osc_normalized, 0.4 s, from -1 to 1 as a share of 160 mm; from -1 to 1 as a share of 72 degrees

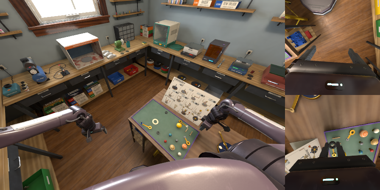R 298 -537 150, 0 0 -100, -43 90 0, 25. L 458 233 140, 0 0 -100, 0 100 0, 110. Base. Camera 131 -22 853, 64 -17 -75, -26 -97 0

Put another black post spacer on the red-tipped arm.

[-0.369, -0.393, 0.108, -0.001, 0.000, -0.224, 1.00, 0.000, 0.000, 0.000, 0.000, 0.000, 0.000, -1.00, 0.000, 0.000, 0.000]
